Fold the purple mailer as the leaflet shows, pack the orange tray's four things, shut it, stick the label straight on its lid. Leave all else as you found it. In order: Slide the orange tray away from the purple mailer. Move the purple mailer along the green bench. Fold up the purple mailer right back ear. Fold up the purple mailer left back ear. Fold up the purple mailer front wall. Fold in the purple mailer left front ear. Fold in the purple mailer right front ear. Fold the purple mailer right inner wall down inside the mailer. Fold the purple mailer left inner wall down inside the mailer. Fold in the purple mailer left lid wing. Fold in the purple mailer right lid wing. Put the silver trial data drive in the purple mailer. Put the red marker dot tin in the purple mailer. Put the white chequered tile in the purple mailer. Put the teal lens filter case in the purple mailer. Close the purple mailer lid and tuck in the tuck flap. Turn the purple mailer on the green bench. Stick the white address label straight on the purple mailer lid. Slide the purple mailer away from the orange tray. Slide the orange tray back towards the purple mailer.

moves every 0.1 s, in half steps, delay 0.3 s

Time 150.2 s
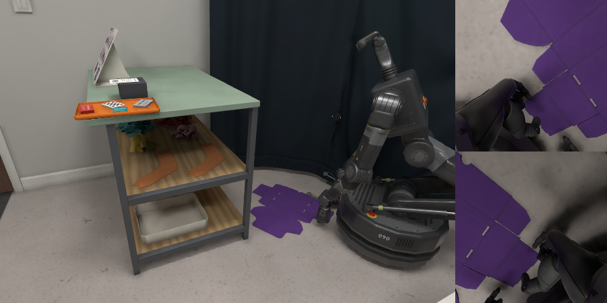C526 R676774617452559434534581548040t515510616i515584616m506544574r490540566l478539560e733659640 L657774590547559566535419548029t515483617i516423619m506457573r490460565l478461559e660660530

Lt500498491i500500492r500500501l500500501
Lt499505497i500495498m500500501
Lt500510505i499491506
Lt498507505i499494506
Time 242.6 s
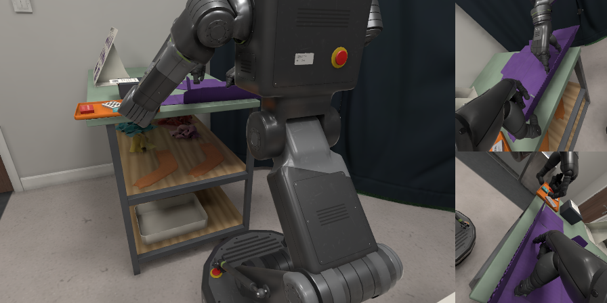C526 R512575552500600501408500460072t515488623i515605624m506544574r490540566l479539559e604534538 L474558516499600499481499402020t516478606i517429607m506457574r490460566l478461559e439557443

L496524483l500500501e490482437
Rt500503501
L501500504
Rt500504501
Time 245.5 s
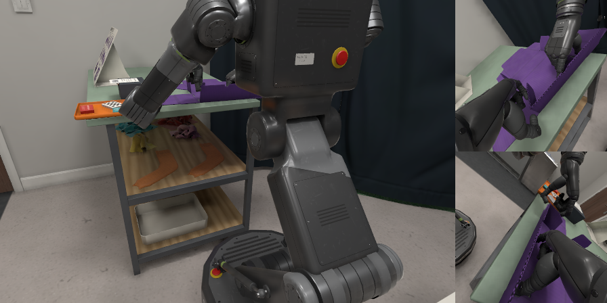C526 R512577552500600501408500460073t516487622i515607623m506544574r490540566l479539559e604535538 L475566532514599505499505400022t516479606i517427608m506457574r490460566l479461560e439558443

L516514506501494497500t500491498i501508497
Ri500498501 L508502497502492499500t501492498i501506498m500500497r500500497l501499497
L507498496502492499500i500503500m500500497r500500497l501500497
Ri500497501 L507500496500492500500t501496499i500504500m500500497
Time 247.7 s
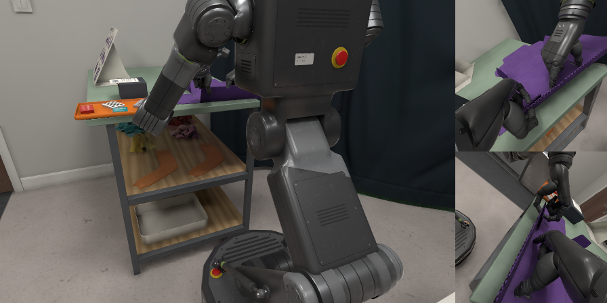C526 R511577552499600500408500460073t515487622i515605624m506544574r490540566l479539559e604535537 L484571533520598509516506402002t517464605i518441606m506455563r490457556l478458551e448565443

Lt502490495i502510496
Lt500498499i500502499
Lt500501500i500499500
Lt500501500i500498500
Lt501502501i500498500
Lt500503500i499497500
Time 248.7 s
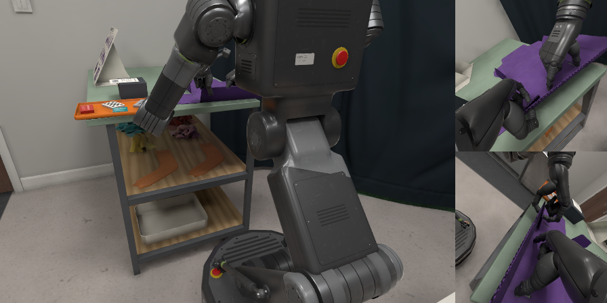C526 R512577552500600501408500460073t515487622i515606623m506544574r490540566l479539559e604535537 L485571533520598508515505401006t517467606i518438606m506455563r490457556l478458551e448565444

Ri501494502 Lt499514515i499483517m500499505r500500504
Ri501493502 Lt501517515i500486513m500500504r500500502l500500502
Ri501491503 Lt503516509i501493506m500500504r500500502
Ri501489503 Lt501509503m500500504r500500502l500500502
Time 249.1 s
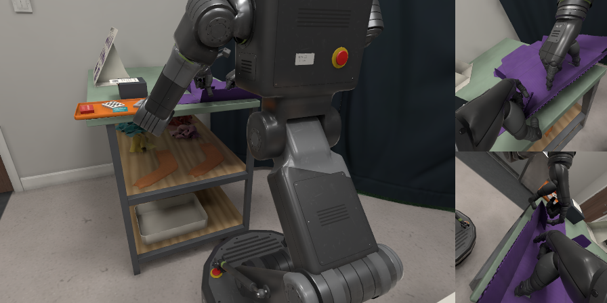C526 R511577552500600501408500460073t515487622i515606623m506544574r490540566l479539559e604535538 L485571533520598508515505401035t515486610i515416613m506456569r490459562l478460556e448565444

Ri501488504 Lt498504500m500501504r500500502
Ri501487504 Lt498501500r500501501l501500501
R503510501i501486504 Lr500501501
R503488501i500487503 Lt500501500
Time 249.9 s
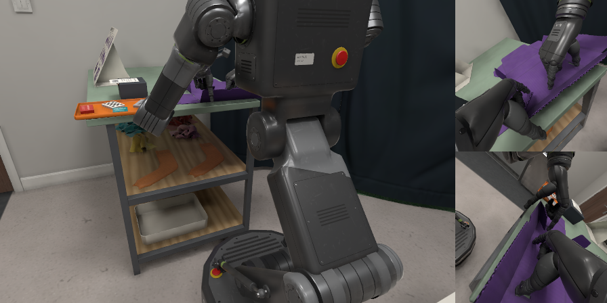C526 R511576552500600500408500460066t514490623i516598626m506544574r490540566l479539559e604535538 L485571533520598508515505401062t515505625i515401626m506457577r490460566l479460559e448565444

R515434552507522510500t501514496i499495494 L502448503501510502500
R516426561508526512500t501511491i500495491 L503466519502534506500m500500498
R515432567505524511500t501511484i501492485 L505480533501556509500
R511442574505524511500t500507489i501492486 L505486540502564511500
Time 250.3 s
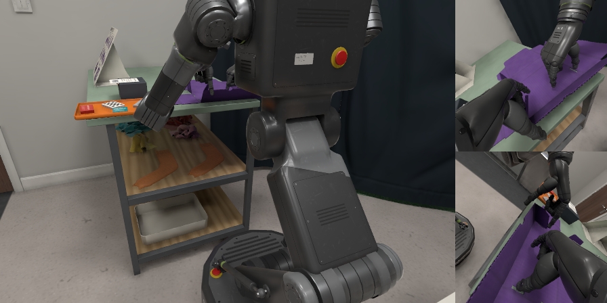C526 R512570555498600501407499463054t514498625i515591627m506544574r490540566l479539559e605532539 L485563533520598508515505401062t515506625i515401626m506457576r490460566l478461560e447562449

R506454582507526510500t500505491i500497492 L505492540504564509500
R504462586508526512500t499502498i499501500 L507502536504564509500
R499474589508524512500t500507498i500496501m500500499r500500499l500500499 L509514528504564509500
R493490588508524512500t500501500i500499500m500500501r499500500l501500500e477488508 L509524518505564511500
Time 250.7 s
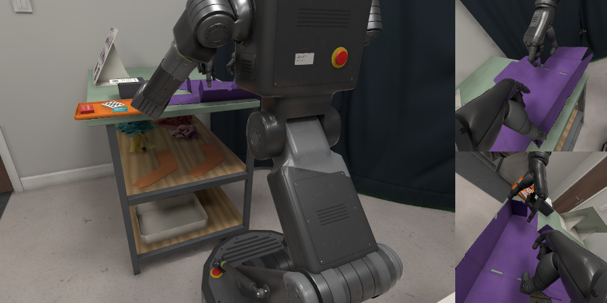C526 R515556570491599506402492481033t516513611i516579611m506544574r490540566l479539559e609527540 L486557539516599503481506402062t515506625i515401626m506457574r490460566l478461560e443555457

R486512584508524509500t501504499i501494497m500500499r500500499l500500499 L508534509505564511500
R480536575508524509500t501508499i502491497m500500497r500500497l500500497 L506538501504564509500
R478560558508524512500t501511498i502488496l501500497 L505542497504560509500
R486582533508526512500t500496499i500504499m500500501r500500502l500500501 L508552495503552508500
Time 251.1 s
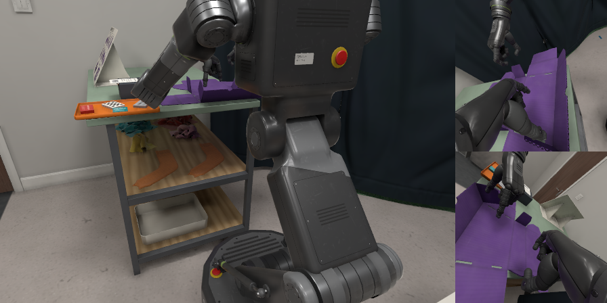C526 R514551590484598513401484499027t515518608i516577610m506544574r490540565l479539559e606524542 L487560545509600499437505422062t515506625i515401626m506457574r490460566l478461560e443549464

R493578512508522509500r500500502l500500502 L508554495503540505500
R498546501506512506500r500500502 L504546495502520503500
Rt500495500m500500501r500500501l500500501 L501532497
L499528498500500500500
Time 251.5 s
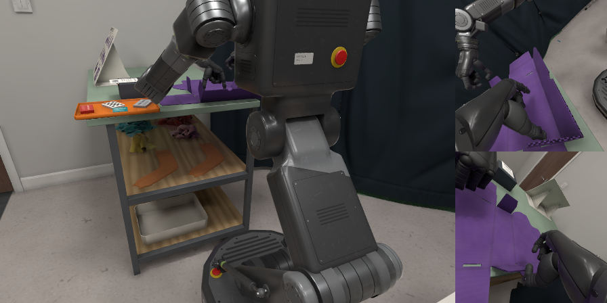C526 R510562603480596521404477516016t516525606i517568606m506544572r490540563l479539557e601529540 L488570546502600499410501456062t515506625i515401626m506457574r490460566l478461560e445547468

L499524498
Rt501500500 L498526497
Rt500501500 Lt500498500
hold
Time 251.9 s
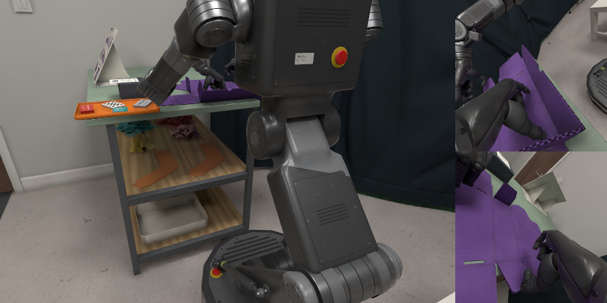C526 R510568604479595524406474520030t516516607i516577607m506544574r490540566l478539559e602533539 L489577545500600500407501464063t515507624i515401626m506457574r490460566l478461560e446548468

Lt500497500
L498526497
R500484500t499495505i498505506 Lt499496501
R503450501t499491512i498510514 Li500499499
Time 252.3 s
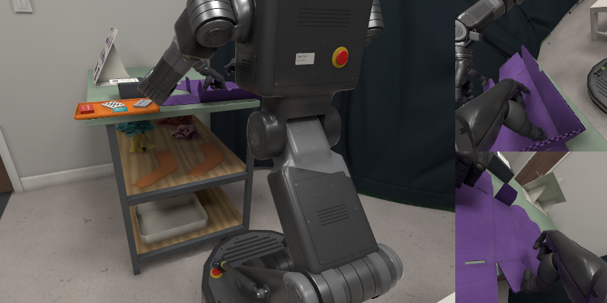C526 R510568604479595524406474520029t516516607i516577607m506544574r490540566l478539559e601533539 L489577546501600501406501465064t515508624i515401626m506457574r490460566l478461560e446548468

R516428502498498501500t499489515i499508516 Lt499495501
R547438505497492507500t500493512
R572464508495488511500t502497506i501503505e557492496 Lt499494501
R590488510496486512500t501499502e562502488
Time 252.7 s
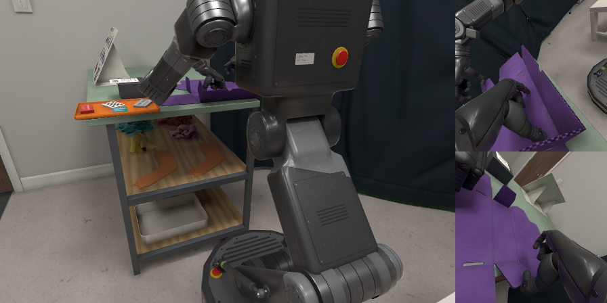C526 R510564603479595524406474520036t515512612i515583614m506544574r490540566l478539559e602531539 L489577546501600501406501465064t515508624i515401626m506457574r490460566l478461560e446548469

R593502511496486512500t502499501e556510483 Lt499493502
R593514511494486513500t501498500 Li500500501
R578530509494484513500t499499500
R548558507496486512500 Lt499493501
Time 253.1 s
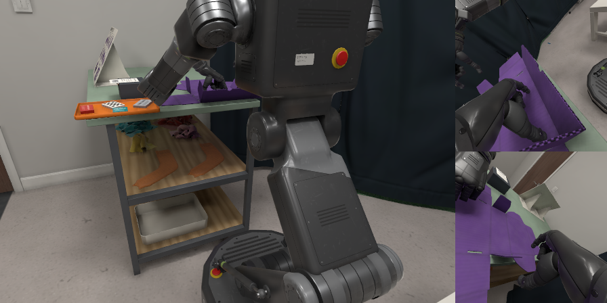C526 R524555605471594520406468513047t516505624i515590625m506544574r490540566l478539559e612529539 L489577545500600500406500465064t515508624i515400625m506457574r490460566l478461560e446549469

R521568503497488509500 Lt499495501i500499499
R504544499 Lt500492502i500505501m500500499r500500499l501500499
R498510501498498501500 Lt500485502i500512502m500500497r500500497l501499498
Lt500482503i500516503l501500497
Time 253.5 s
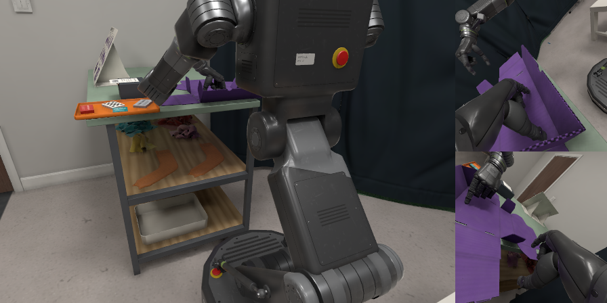C526 R540561606460591514409459505048t516504625i515590625m506544574r490540566l478539559e618534535 L489577545500600501407500465063t515507624i515401626m506457574r490460566l478461560e446549469

Lt500484502i500514502m500500497r500500497l501500497
Lt500485502i500512502m500500497r500500497l501500497
Lt500486502m500500497r500500497
Lt500487502i501510502m500500497r500500497l500500498
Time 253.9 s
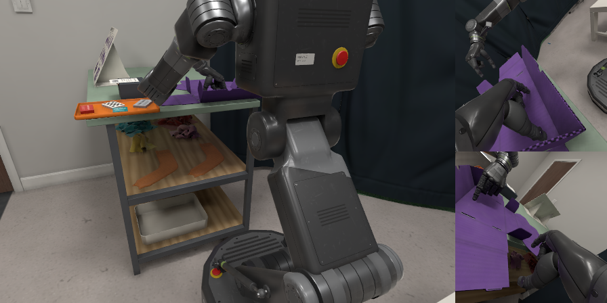C526 R540567606458590512410457503048t515504625i515590625m506544574r490540566l478539559e616536535 L489577546500600501406501465064t515507624i515401626m506457572r490460564l479461558e446549469

R497500502 Lt500488502i501509502m500500497r500499497l500500498
Lt500489502i500508502m500500497l500500498
Lt500490502i500507501m500500497r500499498l500499498
Lt500489502i500508501m500499498r500499498
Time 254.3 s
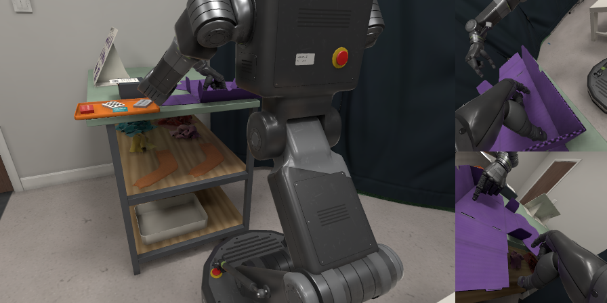C526 R540567606458590512410457503048t515504625i515590625m506544574r490540566l478539559e616536535 L489577546501600501406501465064t515508624i515402626m506457568r490460561l479461555e446549469

Lt500484503i501512502l500499499
R483510497499494496500 Lt500478503i501517502m500499499r500499499l500499499
R467524493501486490500 Lt500476503i501517502r500499499
R455534489501482487500 Lt500475502i501518501m500499499l500499499
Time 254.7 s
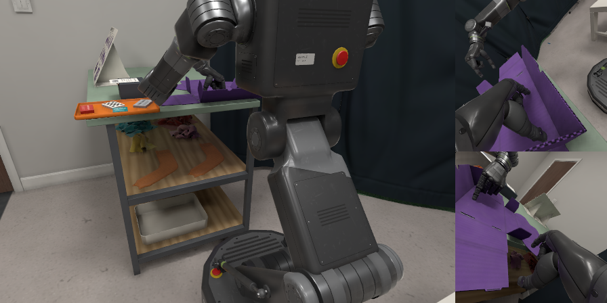C526 R540567606458590512410457503048t515504625i515590625m506544574r490540566l478539559e616536535 L489577546500600501406501465063t515508624i515404626m506456565r490459558l479460552e447549469

R455534489501482487500 Li501516501r499499499
R459512489501488490500
R463482488500494493500 Lt501481501i501510500
R462466486501498487500 Lt501484501i501507500
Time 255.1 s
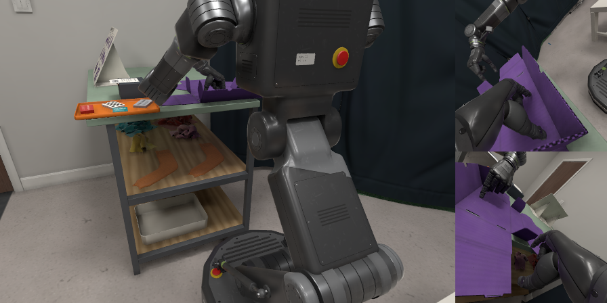C526 R535571605462592509408462495048t515504625i515590625m506544574r490540566l478539559e609535537 L490576546501600501406501465057t515504625i515411628m506455564r490458557l478459551e447549469

R455464482502500482500 Lt500486501i500505500
R450472482503502479500e485470514 Lt500488501i500504500
R453480483503500476500 Lt500489501i500502500
R453488483503500472500 Lt501490501i501501500
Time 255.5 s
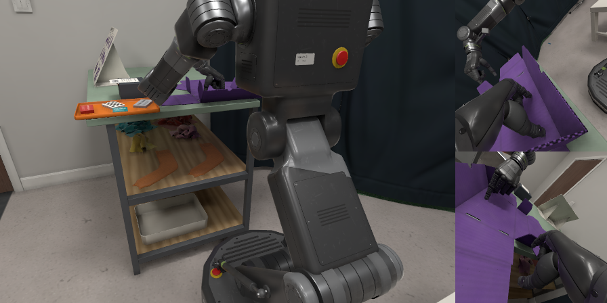C526 R527570602469595507405470489048t515504625i515590625m506544574r490540566l478539559e603532539 L489576546501600501406501465051t515501625i515414628m506455563r489458556l478458551e447548469

R450494482502500470500 Lt501491501
R452502481502500467500 Li501500500
R456510484504500466500 Lt500492501
R460518486504500473500i500501500
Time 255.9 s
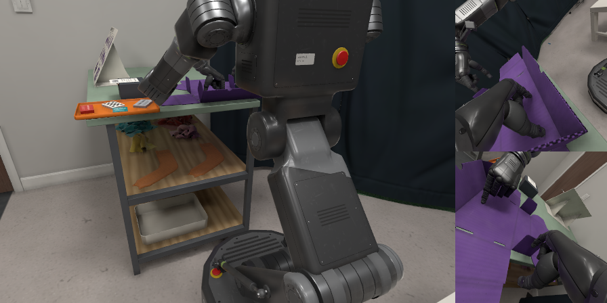C526 R518566598486599509401487489048t515504625i515590626m506544574r490540566l478539559e598526542 L489576546501600501406501465051t515501625i515414628m506455563r489458556l478458551e447548469

R469524489502500482500 Lt500493501i500499500
R478530493
R485530495501500497500i500502500
R492524498
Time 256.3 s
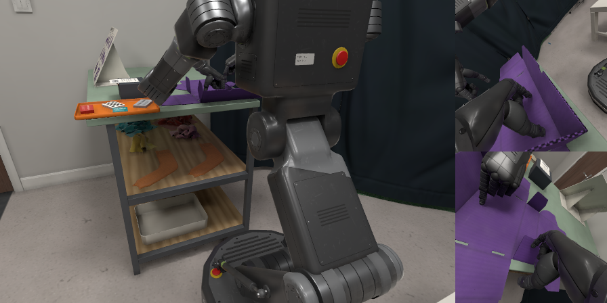C526 R510568595508599512401510489048t515504625i515589626m506544574r490540566l478539559e585521543 L489576546500600501406501465051t515500625i515414628m506455563r489458556l478458551e447548469

R497510499
R508494504
R518472510500500500500i500504499
R537460516497500517500i500502499
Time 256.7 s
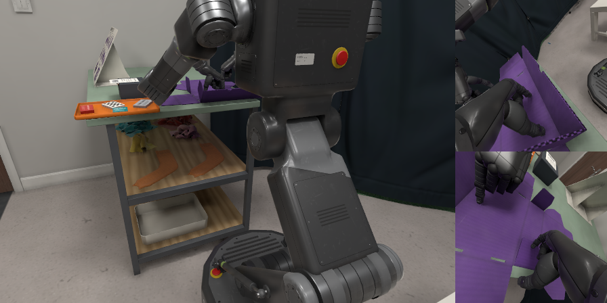C526 R506572594512599512401513489047t515504625i515588626m506544574r490540566l478539559e580522542 L489576546500600501406501465051t515499626i514412628m506455563r489458556l478458551e446548469

R556468520494500538500
R569488524493500548500
R568502527496500545500i500499501
R562500521498500530500e558524490
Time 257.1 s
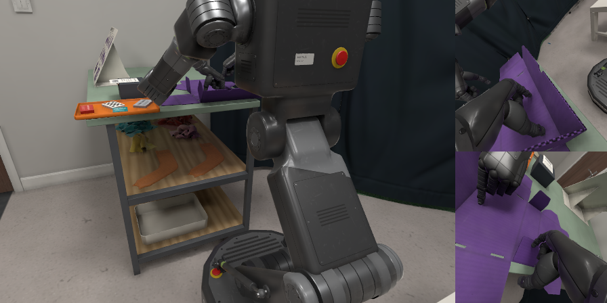C526 R510568595508599512401509489049t515504625i515591625m506544574r490540566l478539559e585521543 L489576546500600501406501465051t515499626i515412628m506455563r489458556l478458551e446548469

R556490516e546502496 Lt500493501i500502500
R533486507i500499500
hold
R498500501 Lt501490501i501503500
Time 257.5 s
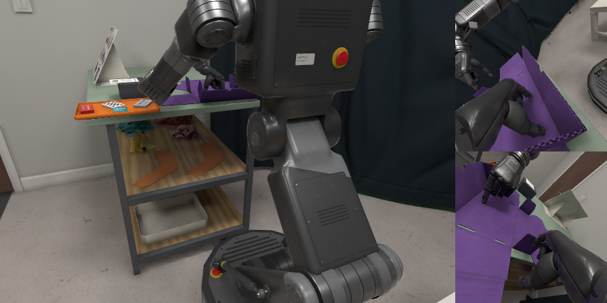C526 R523566600478597508403479489049t515504625i515591625m506544574r490540566l478539559e602529540 L489576546500600501406501465051t515499626i515412628m506455563r489458556l478458551e446548469

Lt501489501i501504500
hold
R501496497499502498500t500500499i500498498
R516464485497512495500t500504494i500493489
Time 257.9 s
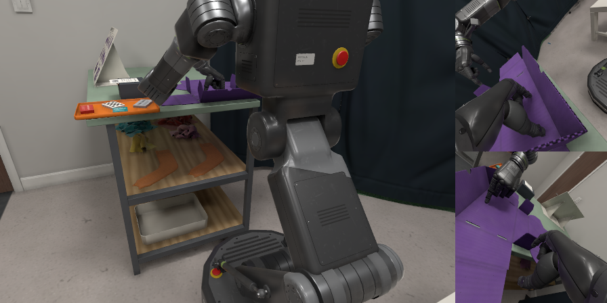C526 R528565601477597508403478489048t515504625i515590626m506544574r490540566l478539559e605528540 L489576546500600501406501465051t515500626i515414628m506455563r489458556l478458551e446548469

R536428467493522490500t501510486i501489482
R539426439491528487500t501511484i501490485
R529450409491530487500t501510487i502491492
R521474390491530487500t500504494i501496498
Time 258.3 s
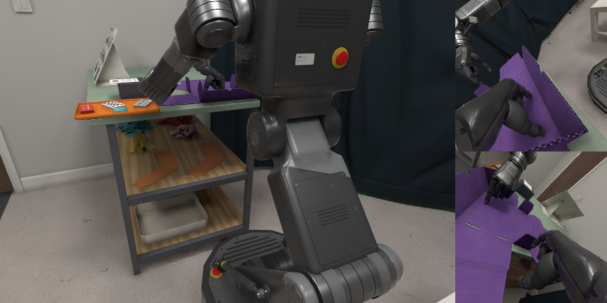C526 R529562599479597508402480493045t515505623i515586623m506544574r490540566l478539559e609528540 L489576546500600501406501465051t515500626i515414628m506455563r489458556l478458551e447548469

R518484385490530485500t500502498i501496500e568480477
R516494386488530486500t500501500i500499500
R518504390490530488500t500506499i500495499m500500499r500500499l501500499
R526528397490530485500t500503500i499500500m500500501r499500500l501500500
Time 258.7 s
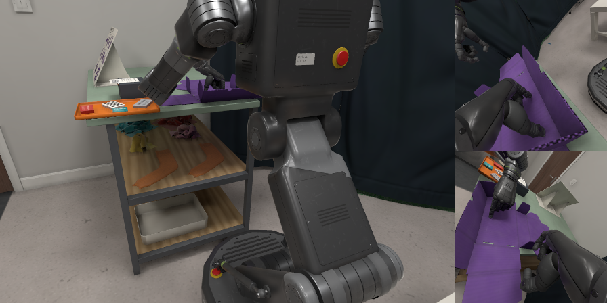C526 R537550579492599506402491518026t516518607i517574607m506544574r490540566l478539559e631522535 L489576546500600501406501465051t515500626i515414628m506455563r489458556l478458551e447548469

R533550404490530485500t500504499i500496499m500500499r500500499
R536564412494524494500t500499500i499502500m500500501r500500501l500500501
R538570415501518504500t500499500i500501500
R533582433505510516500
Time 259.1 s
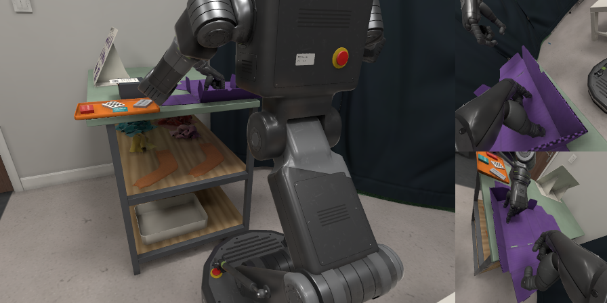C526 R543553556502600500408502540021t516522606i517571607m506544574r490540566l479539559e640522529 L489576546500600501406501465051t515500626i515414628m506455563r489458556l478458551e447548469

R523590451511502524500
R513564472509498518500
hold
R497502502
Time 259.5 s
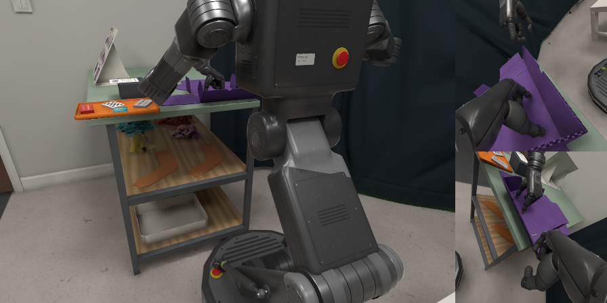C526 R550567541498600501413498550022t516521606i517572607m506544575r490540566l479539560e650524520 L489576546500600501406501465051t515500626i515414628m506455563r489458556l478458551e447549469

hold
hold
R497500502
hold
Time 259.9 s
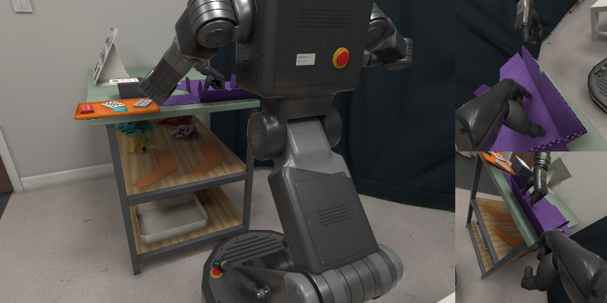C526 R552575537490599506413489549022t516521606i517572607m506544575r490540566l479539560e655525514 L489576546500600501407501464051t514500626i514414628m506455563r489458556l478458551e446549469

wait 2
R493504522500502500500
R489506541500504500500
R491492552500510500500
R492476553500514500500
R481468551501518502500e479500523
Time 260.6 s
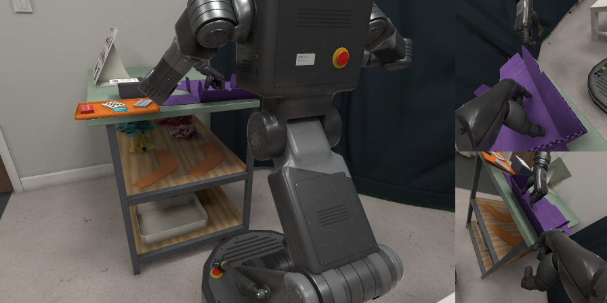C526 R552575539490599506414489549022t516521606i517572607m506544575r490540566l479539560e655525514 L489576546500600501407501464051t514500626i514414628m506455563r489458556l478458551e446549469

R466468546501520502500i499501501
R450470537497520499500
R440474522493516500500
R438480505488512500500
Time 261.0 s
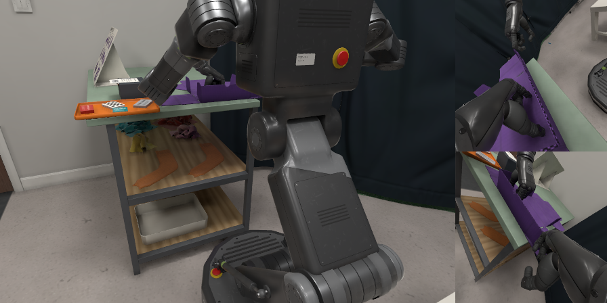C526 R550572549490599507419488557022t516521606i517572607m506544575r490540566l479539560e651526518 L489576546500600501407501465051t515500626i514414628m506455563r489458556l478458551e446548469

R438486490485510503500
R442494478486508504500
R450502471489506505500
R460508471489506505500i499502500
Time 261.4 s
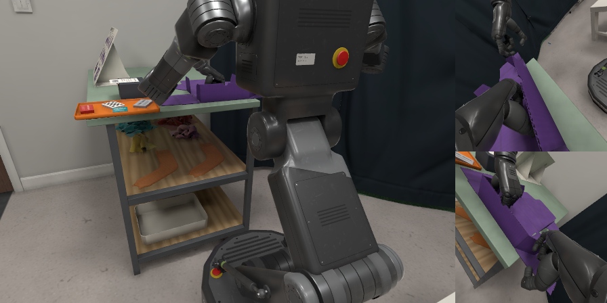C526 R539566554490599503426491567022t516521606i517572608m506544575r490540566l479539560e639531526 L489576546500600501407501465051t515500626i515414628m506455563r489458556l478458551e447548469

R460512471490504507500t501503500i500500501
R452530479491502508500t500502500i500500501m500500499r500500499
R445546486491500508500t500506499i500497501m500500497r500500498l500500498 Lt501492501i500493499
R468536495494504506500t501511497i502489496r500500497l501500497 Li500493499
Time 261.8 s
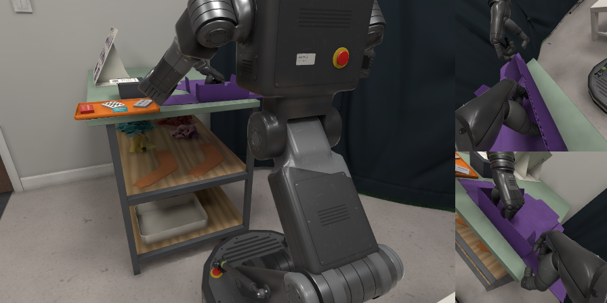C526 R530566550487599495432494573020t516521606i517569606m506544575r490540566l479539560e630535529 L489576546501600501406501465046t515499626i515420629m506455563r489458556l478458551e446549469

R489516495497506502500t502517494i503485493m500500497r500500497 Lt501495500i500493499
R498502494500508500500t501512496i502489495m500500497r500500497l501501497
R497500492500508500500t501506499i501496500m500500497r500500497 Lt501494500i500494499
R496500491500508500500t501502500i500498502m500500497r500500497l500500498 Lt501495501i500493499
